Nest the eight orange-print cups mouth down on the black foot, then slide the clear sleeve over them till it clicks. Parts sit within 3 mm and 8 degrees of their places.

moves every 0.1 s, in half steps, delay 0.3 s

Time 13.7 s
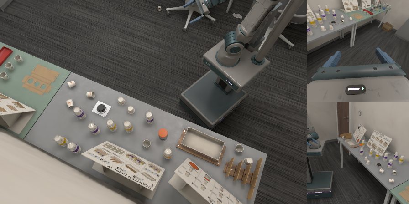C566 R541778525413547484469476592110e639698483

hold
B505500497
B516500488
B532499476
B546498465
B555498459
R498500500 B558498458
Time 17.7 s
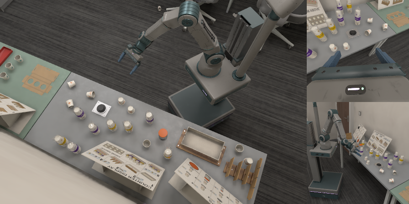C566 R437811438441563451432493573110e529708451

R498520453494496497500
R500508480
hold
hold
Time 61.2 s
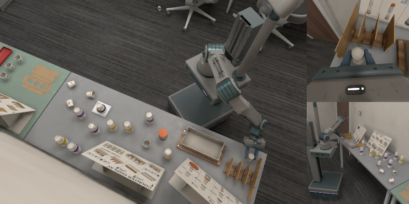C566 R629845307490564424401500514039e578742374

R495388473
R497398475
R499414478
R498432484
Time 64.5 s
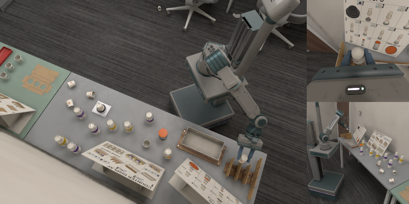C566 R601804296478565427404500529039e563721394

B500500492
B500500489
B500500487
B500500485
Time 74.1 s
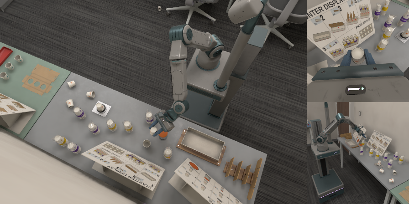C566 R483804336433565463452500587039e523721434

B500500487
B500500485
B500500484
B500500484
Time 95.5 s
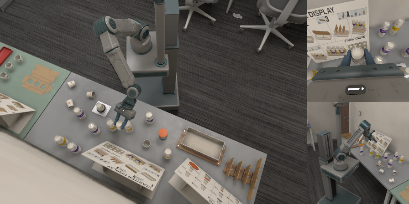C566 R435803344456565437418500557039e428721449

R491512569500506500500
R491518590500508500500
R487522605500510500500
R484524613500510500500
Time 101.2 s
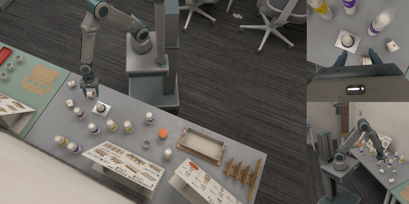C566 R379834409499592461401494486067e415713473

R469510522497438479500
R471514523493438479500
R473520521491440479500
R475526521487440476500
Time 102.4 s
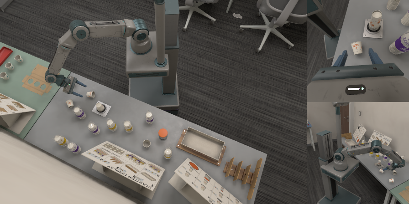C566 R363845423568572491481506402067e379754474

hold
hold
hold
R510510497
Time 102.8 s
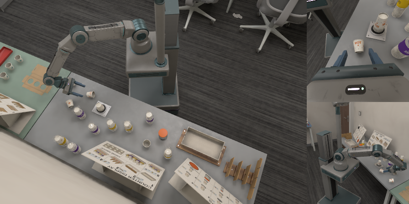C566 R361847424574567494492500400067e377762474

R523522495
R531530496500498500500
R531532496
R529532496e498506502
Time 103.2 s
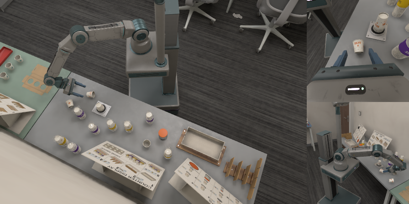C566 R363849423574567494492500400067e377762473

R527528497500502500490
R522522501
R516516500500500500474
hold
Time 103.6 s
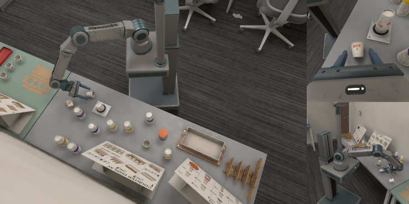C566 R369855422574567494492500400067e377763473

R500502500
hold
hold
hold
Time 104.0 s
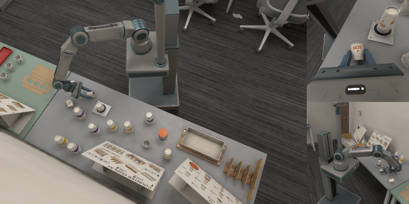C566 R371858422574567494492500400040e376763473

R498480500
R500458500498500502500
R502440496489496505500
R505438493477494507500
R506442487460490511500
R508446483448486516500
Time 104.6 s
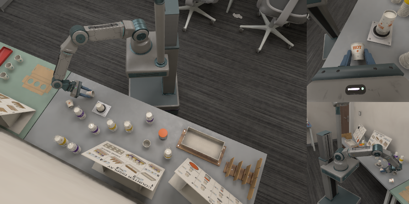C566 R371854422574567494492499400039e377760474

R508448481441482521500
R508448481441482523500
R508448481442484525500
R511450479444484527500
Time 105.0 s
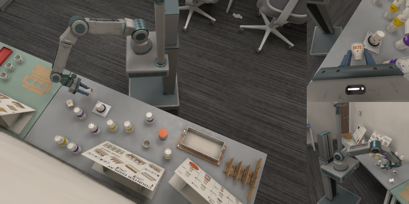C566 R373841419568570479503468405039e380745486

R513454477446482532500
R515460476447482536500
R520470472451484538500
R522476470454484543500
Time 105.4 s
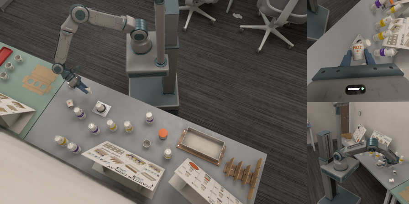C566 R375830415558569458524436427039e382738499

R526486467458484547500
R528492465463486552500
R530500465467486554500
R530506465471486557500
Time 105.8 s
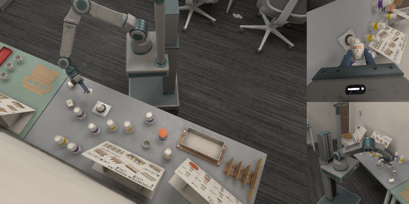C566 R379824409544567441553427456039e384735510

R528512469475486557500
R526516471479486558500
R521522474485486559500
R519526478489488555500
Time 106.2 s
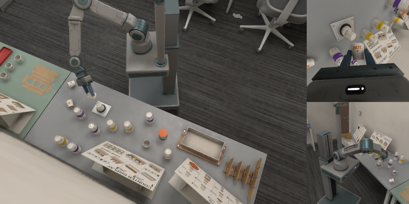C566 R385825401524566429582447479039e384736513

R516522484492492545500
R514518488494494535500
R507512493497496526500
R505508495500498516500
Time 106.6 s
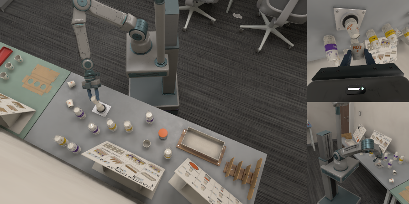C566 R389829397507565424597479491039e384735509

R502504498499498508500
hold
R498500500500500500500
R500500500
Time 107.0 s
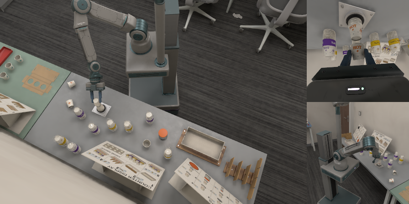C566 R391832394496563423600499495039e385734502

hold
hold
R500518500
R500536498
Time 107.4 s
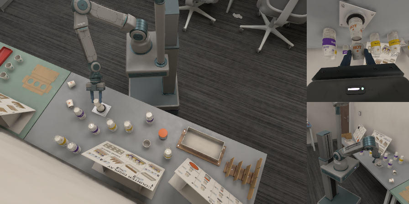C566 R391832394496563423600500495039e385734502

R500544498
R500542500
R500540500
R500540500
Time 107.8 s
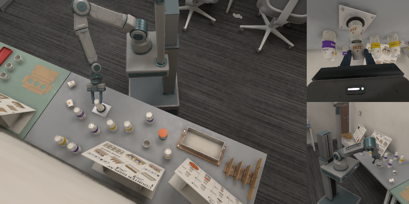C566 R391837394496563423600500495039e382739500

R498536502
R500526502500500500528
R500516500
hold
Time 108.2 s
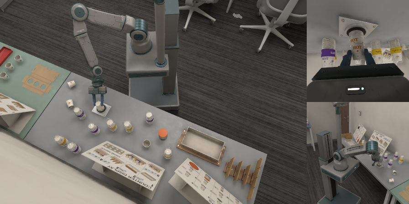C566 R391845394496563423600500495040e378746498

hold
hold
hold
R500484514
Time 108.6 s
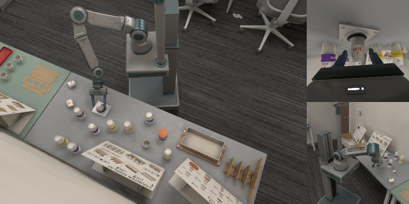C566 R391848394496563423600500495067e377748498

R501466528
R499450540504500502500
R493442541508498503500
R474440527517496506500
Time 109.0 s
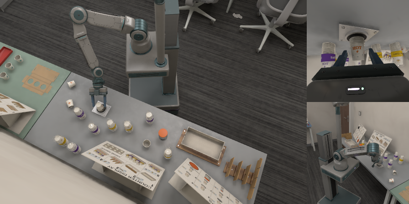C566 R391846396497563423600500495067e378744501

R454444510531492510500
R432450494545486514500
R411454487552482517500
R391468488558482517500
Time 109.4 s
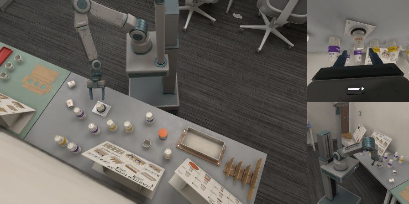C566 R388834403495570429600503497067e391726502

R380488491561480516500
R380516493561480514500
R385540498561478512500
R403560502559478509500
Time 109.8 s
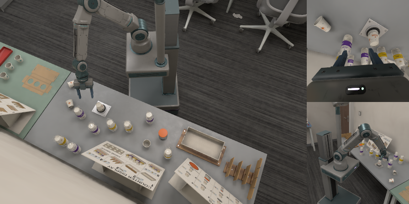C566 R369826401494591459598513513067e405717481

R421572504556480507500
R439572507546484504500
R453564506536488502500
R467548506526490503500
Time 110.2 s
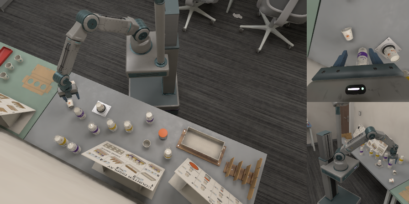C566 R349832401492599494595510530067e400730465

R481532504518492502500
R492514503
R498506502
hold
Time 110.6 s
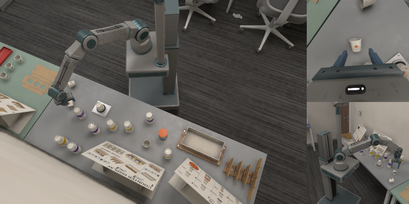C566 R338845402490598520591501541067e395749451

hold
hold
hold
R498518504
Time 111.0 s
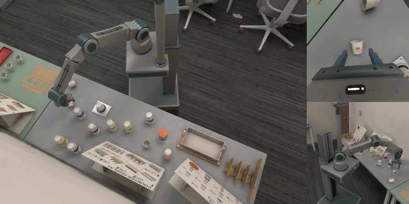C566 R337847402489597523591500542067e395752449

R493536507
R493548511
R493546511500500500489
R495536511
R497528510500500500473
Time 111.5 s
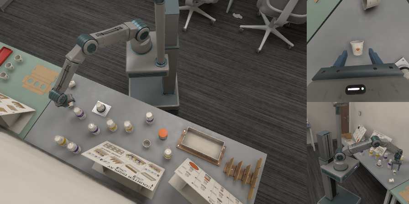C566 R336851403489597523591500542067e393755449

R500514504
R502506498
hold
hold
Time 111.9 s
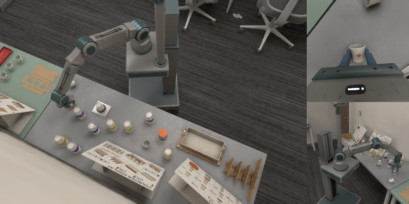C566 R335858405489597523591500543042e392758449

hold
R500482500
R502466502
R505454509500496500500
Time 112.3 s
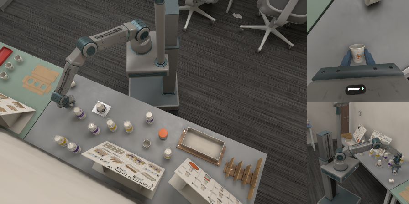C566 R336859405489597523591500543039e392758449

R512458518500488500500
R522472533500478500500
R536488549500470500500
R548500566500458500500
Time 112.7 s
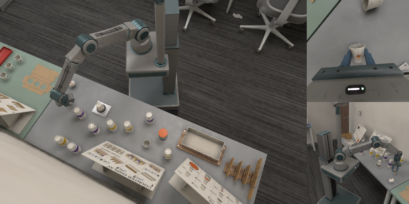C566 R337851407488597523589500546039e394751451

R559506578500450500500
R563506580500450500500
R559506574500454498500
R549506560500460498500
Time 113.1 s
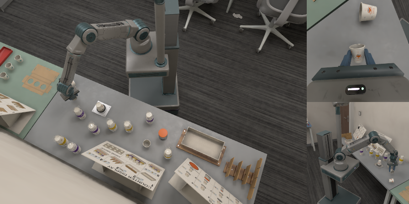C566 R346850419482597519572501569039e398736460

R540506547500468498500
R528504534500478500500
R517502522500486500500
R509500509
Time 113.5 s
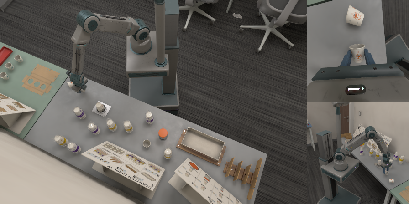C566 R357852432477597512549500587039e403725467

hold
hold
R500500500
hold
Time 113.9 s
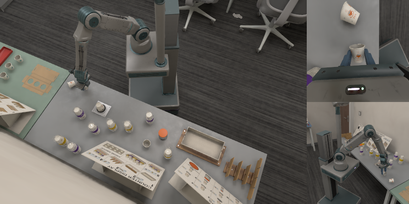C566 R359852435477597511543500590039e404723469

R500512502
R500526502
R500532500
R500528500500500500529
R500518502
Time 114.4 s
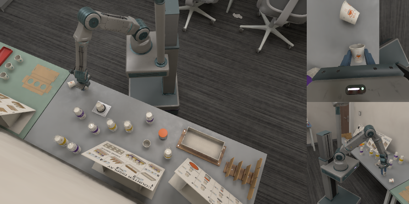C566 R359854435477597511543500590039e403725467

R500508500
hold
hold
hold
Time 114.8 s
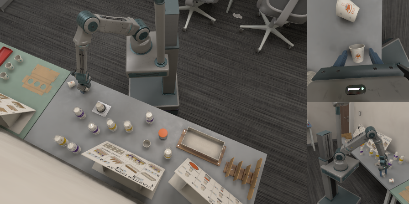C566 R359859435477597511543500590068e402728465

R504482499
R508468497502500502500
R511464495505500511500
R511472495510500519500
R511484495514500530500
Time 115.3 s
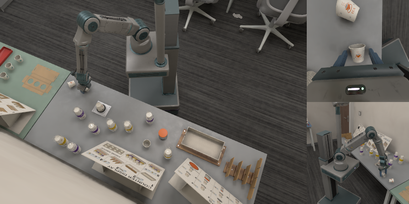C566 R360856435477597511543500590068e404725466

R510496497519500539500
R509498495521500543500
R509498495521500543500e571532414
R506498499519500539500e555534432
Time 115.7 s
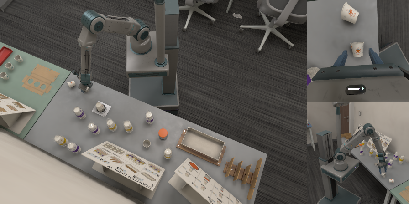C566 R362852434465592517543500590068e413723459

R506498499514500532500
R504498499509500523500
R504498499506500515500
hold
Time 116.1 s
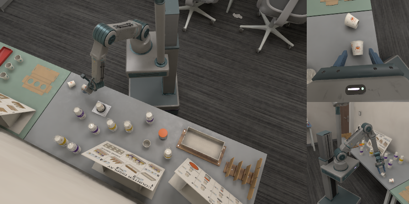C566 R364851433438573530543500590068e429730439

R500498500502500502500
hold
R500500500
hold
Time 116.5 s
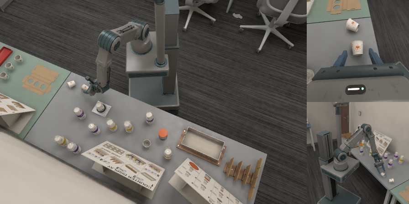C566 R365851433432566532543501590068e432732436

hold
R491512505500498500500
R483522508
R477526509
R477524509500500500489
R483520510
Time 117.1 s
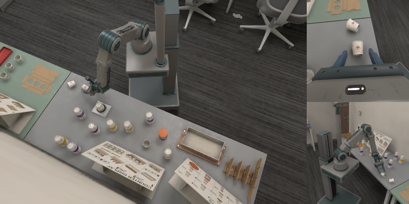C566 R364852433432566532543500590068e431733436

R487514506500500500480
hold
R500502500
hold
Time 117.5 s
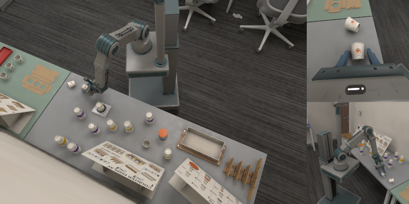C566 R359857435432566532543500590043e428738434

hold
hold
R500480500
R502458498498500498500
R505438495487500494500
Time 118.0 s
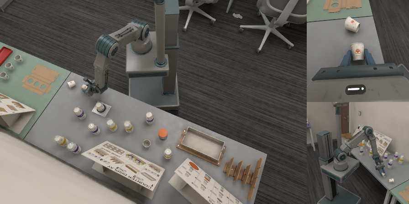C566 R359857435432565532543500590039e428738433

R508432487473504491500
R513434477458508485500
R518438470446510479500
R520440466443512475500
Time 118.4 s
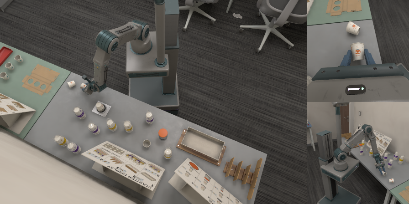C566 R359850434433568530543503590039e429731439

R525444465441514471500
R527450459443514469500
R532456456444514467500
R536466452448514463500e461480588
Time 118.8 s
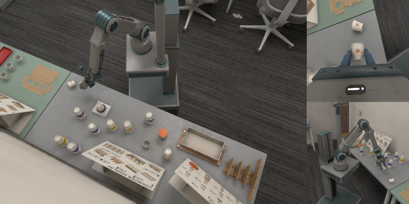C566 R363835428446584504552530580039e430711462

R539476448452514462500e445494584
R543486445455514458500e428510580
R548494441455514454500e409528581
R550500440456514450500
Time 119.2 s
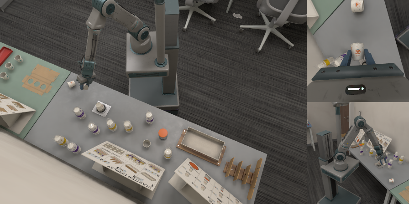C566 R369827420464590477567542562039e426706476

R552506440458512448500
R549508444462510449500
R547512449466510449500
R541514459471508454500
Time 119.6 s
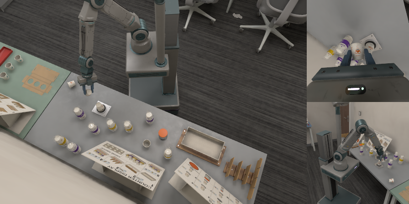C566 R380826407491585449586533539039e404715496

R534514468477506461500
R523510477483504472500
R514508486490502481500
R509504493495500489500
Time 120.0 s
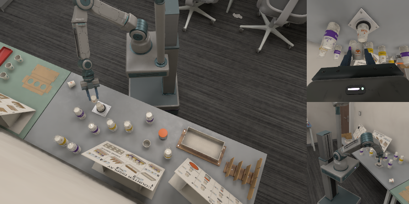C566 R388829398511573433595512528039e388730505

hold
hold
hold
hold
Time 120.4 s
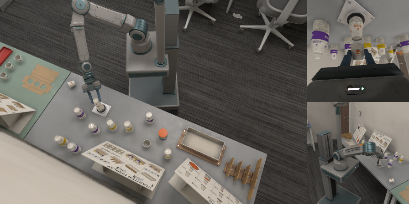C566 R391830395520565427597500526039e380742509

R500518498
R500538498498500500500
R500546498
R500544502
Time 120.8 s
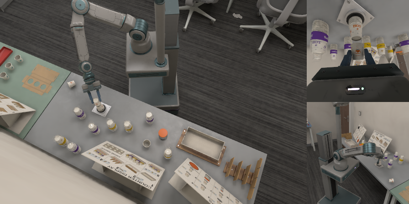C566 R392831395520565426597500526039e379742510

R500542500
R500540500
R500534500
R500528502500500500528
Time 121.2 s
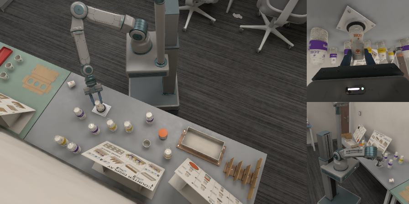C566 R392840395520564426597500526039e376749508

R500518500
hold
R500500500
hold
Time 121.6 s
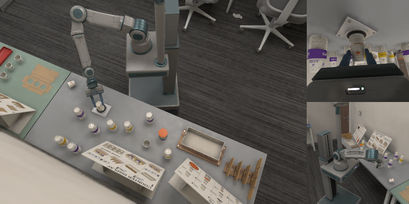C566 R392847395520564426596500526059e373755507

hold
hold
R496482514
R490466529
